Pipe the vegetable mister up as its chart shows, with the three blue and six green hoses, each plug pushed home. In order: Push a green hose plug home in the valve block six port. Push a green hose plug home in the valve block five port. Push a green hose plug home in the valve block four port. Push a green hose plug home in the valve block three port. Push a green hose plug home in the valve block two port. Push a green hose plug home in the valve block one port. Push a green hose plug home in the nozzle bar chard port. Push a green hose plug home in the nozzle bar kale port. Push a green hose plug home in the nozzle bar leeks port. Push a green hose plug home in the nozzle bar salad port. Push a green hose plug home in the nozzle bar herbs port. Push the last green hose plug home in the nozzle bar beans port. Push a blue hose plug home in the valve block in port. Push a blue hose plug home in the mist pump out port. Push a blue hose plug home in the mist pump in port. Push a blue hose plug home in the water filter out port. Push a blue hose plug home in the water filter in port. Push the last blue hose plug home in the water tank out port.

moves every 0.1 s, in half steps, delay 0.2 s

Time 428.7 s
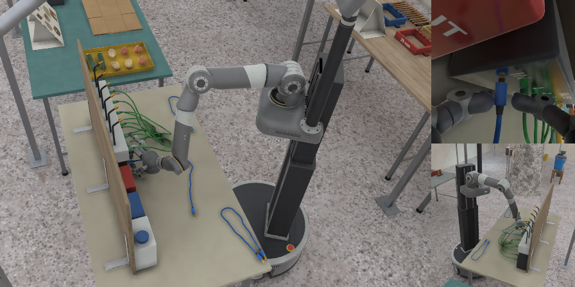C547 R430901581417543536480417552019t500477658i530622659m500520660r470623658e504782595

Rm500495500
Ri500503497m500495500
Rt500500499m500495500
Rm500495500
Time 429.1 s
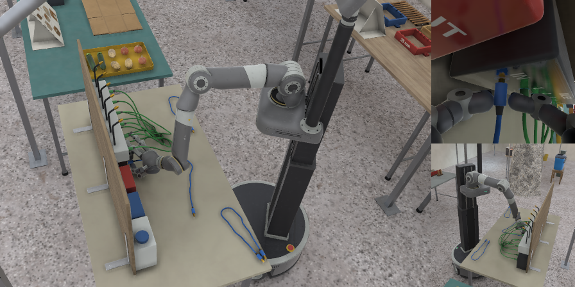C547 R430901581417543536480417552015t500477658i530621660m500515660r470625657e504782595

Rt500505498i500503497m500495497r500499501
Rt500512494i500500499m500485490r500495505
Rt500519490i500497502m500476482r500493506
Rt500520489i500494504m500473480r500493506
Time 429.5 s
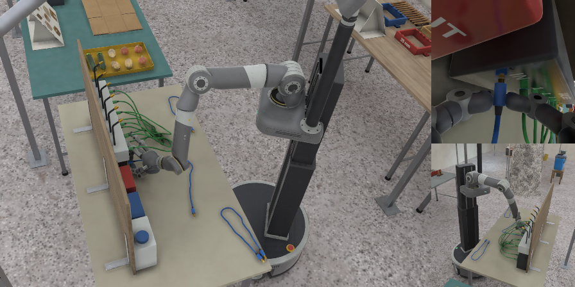C547 R430901581417543536480417552011t500477658i530621661m500512660r470624657e504782595

Ri500495504m500472480r500492506
Ri500497502m500471480r500492506
Rt500518490r500492506
Ri500499501r500492505
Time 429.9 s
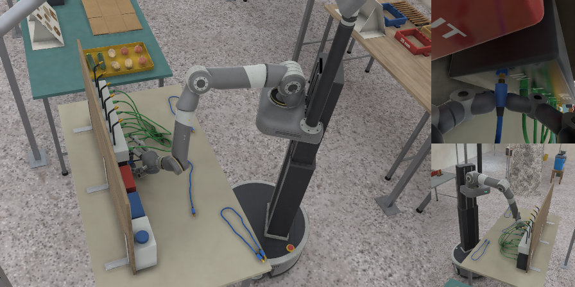C547 R430901581417543537480417552008t500481657i530610669m500512659r470617664e504782595

Ri500496502m500471479r500492505
R498500497
R494500495r500494504
R490498493i500495503
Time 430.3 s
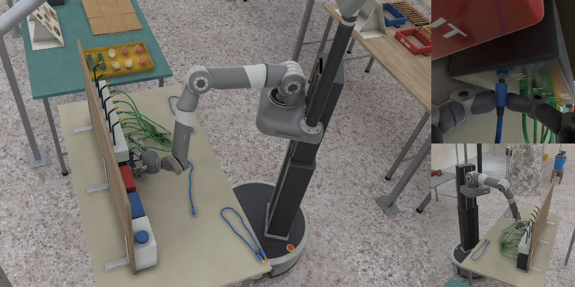C547 R430901581417543537480417552008t500481657i530608670m500512660r470606671e504782595

R487498493i500494503r500497501
R484498492r500500499
R480498490r500500499e499506506
R479498489i500497501r500497501
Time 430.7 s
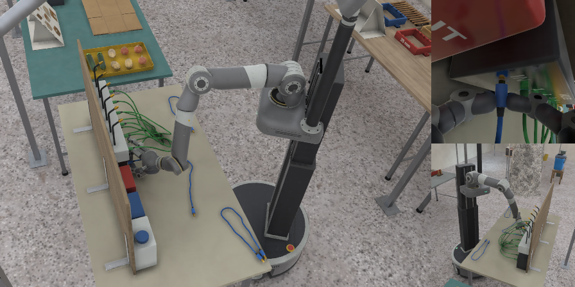C547 R430901581418543537480417552008t500481657i530602673m500512659r470601674e504782595

R476496488i500496501m500471480r500494503
hold
hold
hold
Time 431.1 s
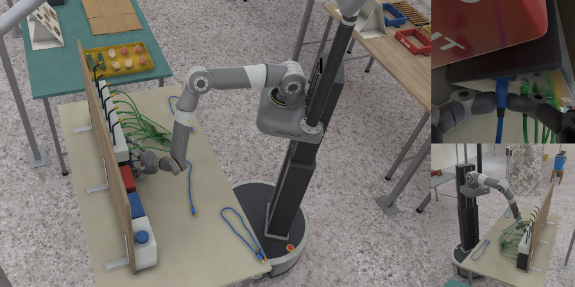C547 R428901580418543537480417552007t500481656i530597675m500512659r470598675e504783595

R495496496
R504496499
R504496499
hold
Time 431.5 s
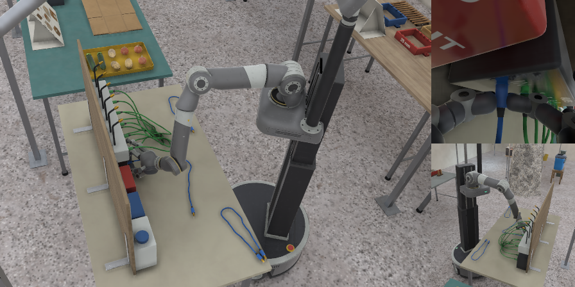C547 R428901580418543536480417552007t500481656i530595676m500512659r470595676e504783595

R503498498
hold
Rt500514492m500477485
Rt500505498m500491496
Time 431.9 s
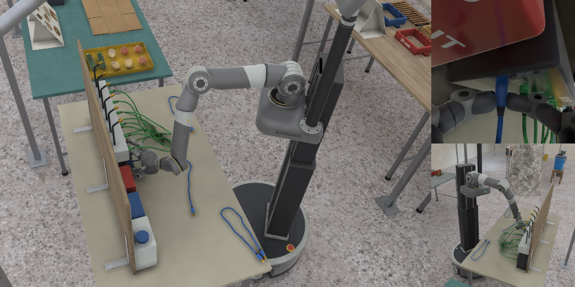C547 R429901580417543537480417552008t500481657i530595676m500512660r470595676e504783595

R502498499t500499500m500500501
Rt500498500m500501500
R500500500t500497499m500502499
Rt500496499m500503499
Rt500492501i500513493m500510499r500514492
Rt500495500i500520489m500510499r500519489
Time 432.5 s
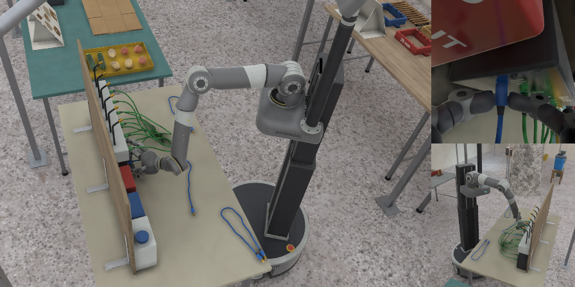C547 R429901580417543536480417552013t500478657i530595676m500515661r470595676e504782595

Rt500499501m500506500r500520488
Ri500516489r500517488
Ri500511491r500511491
Ri500509493r500507494
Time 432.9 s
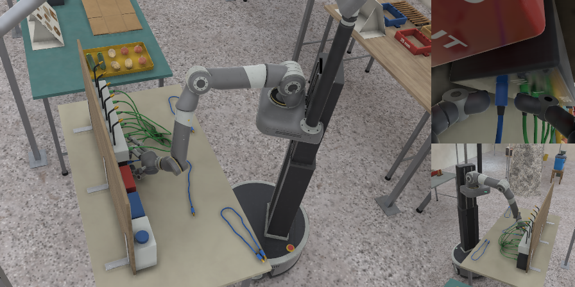C547 R429901580417543536480417552027t500473657i530612667m500524660r470612667e504783595

hold
Ri500503498r500502498
Ri500503497
R506496501
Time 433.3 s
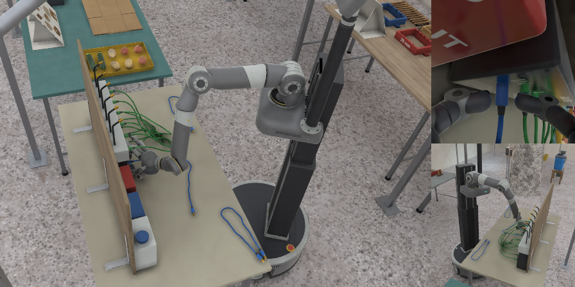C547 R429901580418543536479417552026t500474658i530622659m500524660r470623658e504783595

R516494501498500501500i500504496
R526492498493502498500i500506494
R532488493487504493500i500507493
R533482484480506487500
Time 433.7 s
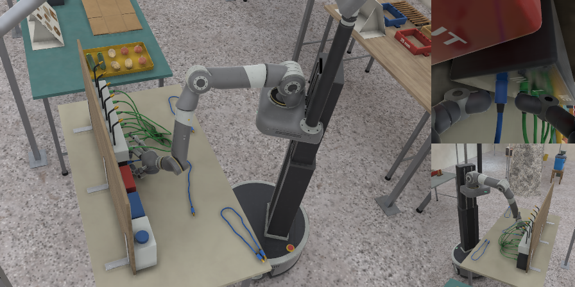C547 R430900580417544536479417553026t500474658i530620661m500524660r470624657e504781596

R532482473474506482500i500504497
R533484454472506483500i500503497
R535486438476504485500i500503497e503470510
R541492418479502489500i500501499e504480495
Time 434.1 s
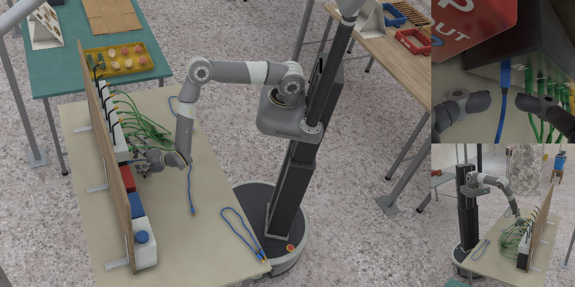C547 R438897576423556532475428565026t500474658i530622659m500524660r470624657e504772600

R544496409479502489500e504488482
R544496406481502489500e503496475
R544494406481502489500e503498475
R545496408481502489500e503500475
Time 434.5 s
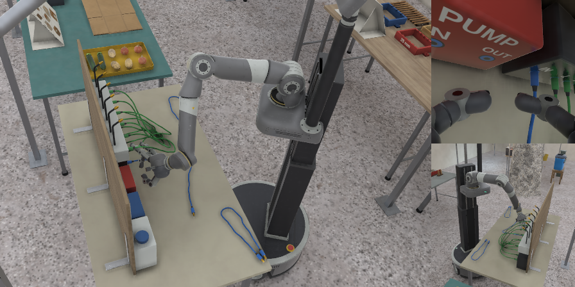C547 R448895557430569522470445578026t500474658i530625657m500524660r470624657e505767597

R543496412481500489500e504496479
R543492427484492489500e502492493
R541488448487484490500e500488513
R542484476490474490500
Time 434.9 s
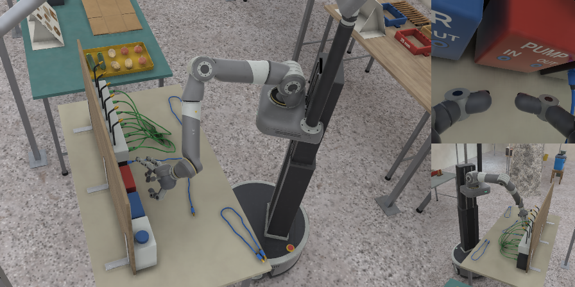C547 R457895539436575514467457584026t500474658i530625657m500524660r470624657e506767593

R542484496493466490500
R542484503496464491500
R541486504498462491500
R541492504498462491500
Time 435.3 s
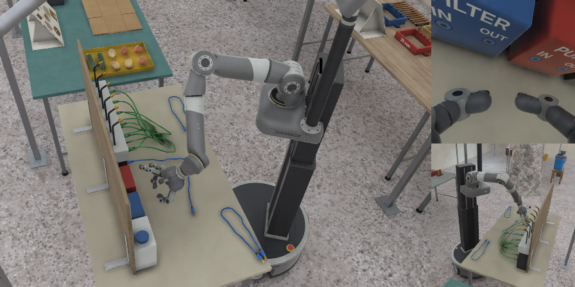C547 R466892531441580497450466579026t500474658i530625657m500524660r470624657e506762599

R541496504497464490500e504482555
R541498504497464490500e505486549
R539498505500464490500e506484541
R541500504500464490500e507480530
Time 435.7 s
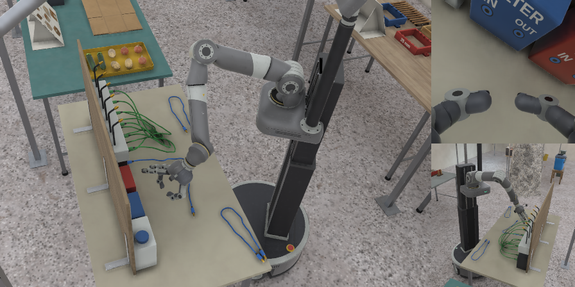C547 R477890531451584479425472560026t500474658i530625657m500524660r470624657e507756612

R541500501500462490500e509478521
R540500502503462490500e509476511
R539502505503464490500e510472503
R540504502503464490500
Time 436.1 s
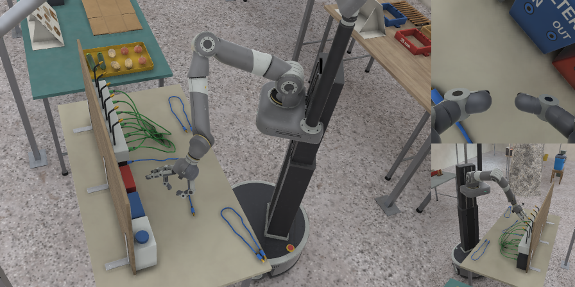C547 R485890531462587468411476540026t500474658i530625657m500524660r470624657e508753616

R541510501503464490500
R540520502504464492500
R539528505506464491500
R540532502507466492500
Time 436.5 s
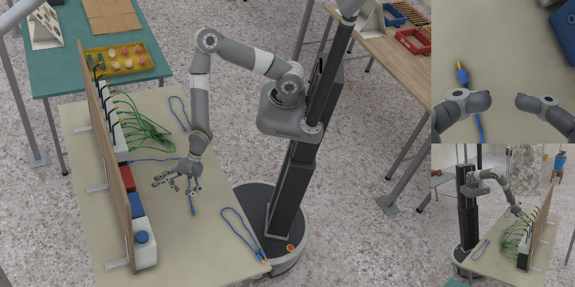C547 R494891532478590462403481513026t500474658i530625657m500524660r470624657e510747614

R536530500505468494500
R528524501504476495500
R517514502503484498500
R508506501502492499500
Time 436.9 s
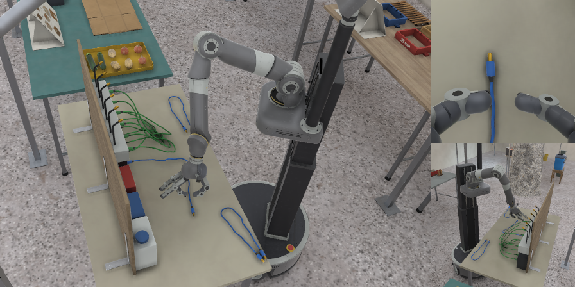C547 R503898532493592462402487486026t500474658i530625657m500524660r470624657e510747605

R503502500
hold
hold
R500510493
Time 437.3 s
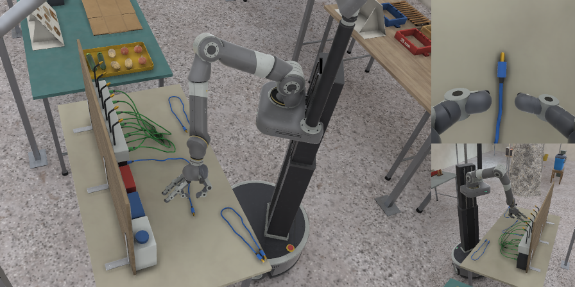C547 R506900532497593462403488478026t500474658i530625657m500524660r470624657e511747602

R501522482
R502534473
R503542470
R503542475
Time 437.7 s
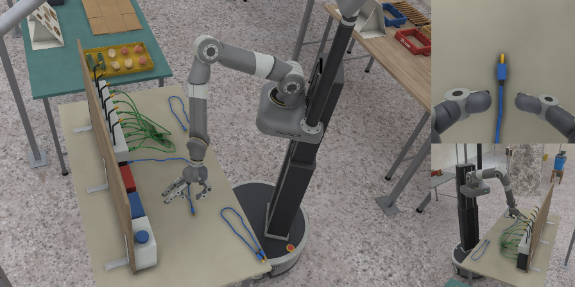C547 R506902531497593462403488478026t500474658i530625657m500524660r470624657e510749600

R501536482
R497528490
R499522496
R500516500
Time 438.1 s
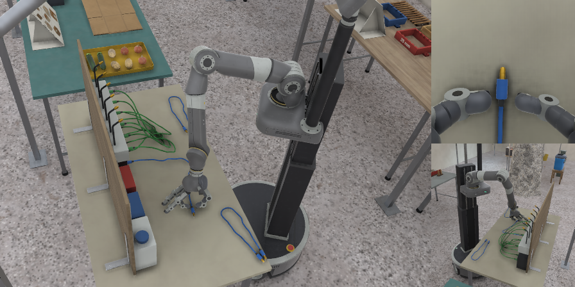C547 R506911525497593462403488478026t500474658i530625657m500524660r470624657e507759596

R500510500
Rt500503501m500495500
hold
Rm500495500
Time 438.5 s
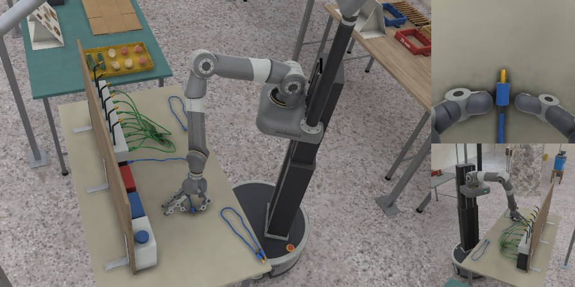C547 R506914524498593462403489478025t500476656i530625657m500524660r470624657e507762595

Rt500502502m500495500
Rm500495500
Rt500502502m500495500
Rt500502502m500495500
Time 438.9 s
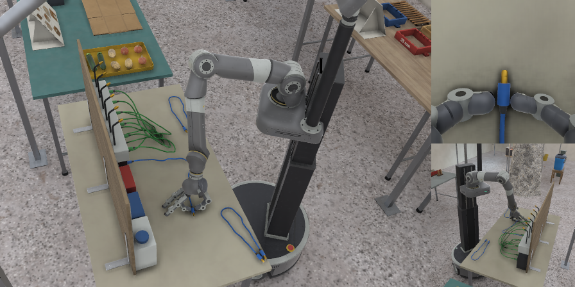C547 R507914524498593462403489478016t500478656i530625657m500518660r470624657e507762595

Rt500503502m500495500
Rt500498501m500499499
Rt500505498i500497503m500489493r500497503
R497508500t500512494i500493506m500479486r500495504
